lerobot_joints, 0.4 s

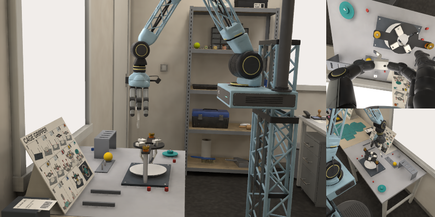R joints -11 26 0 123 -1 31 -82, 581 101 292, 0 -1 -100, -7 100 -1, 29, tips 0 -26 157, 30 99 175, 0 26 159, -30 95 176. Torso joints 651. Base. Camera 515 1873 574, -3 -99 -15, -100 2 3
{"j1.pos": -11.2, "j2.pos": 25.8, "j3.pos": 0.0, "j4.pos": 123.3, "j5.pos": -1.1, "j6.pos": 30.8, "j7.pos": -81.7, "grip.pos": 19, "thumb_x.pos": 0.0, "thumb_y.pos": -26.5, "thumb_z.pos": 156.7, "index_x.pos": 30.3, "index_y.pos": 99.1, "index_z.pos": 175.0, "middle_x.pos": 0.0, "middle_y.pos": 26.1, "middle_z.pos": 158.7, "ring_x.pos": -30.3, "ring_y.pos": 94.8, "ring_z.pos": 175.9, "t1.pos": 651.1, "forward.pos": 0.0, "left.pos": 0.0, "turn_left.pos": 0.0}

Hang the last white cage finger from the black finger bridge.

{"j1.pos": -17.1, "j2.pos": 25.5, "j3.pos": 8.2, "j4.pos": 127.4, "j5.pos": -8.0, "j6.pos": 27.7, "j7.pos": -90.5, "grip.pos": 10, "thumb_x.pos": 0.0, "thumb_y.pos": -12.0, "thumb_z.pos": 149.7, "index_x.pos": 30.3, "index_y.pos": 98.9, "index_z.pos": 175.1, "middle_x.pos": 0.0, "middle_y.pos": 2.0, "middle_z.pos": 146.8, "ring_x.pos": -30.3, "ring_y.pos": 95.6, "ring_z.pos": 175.9, "t1.pos": 651.0, "forward.pos": 0.0, "left.pos": 0.0, "turn_left.pos": 0.0}
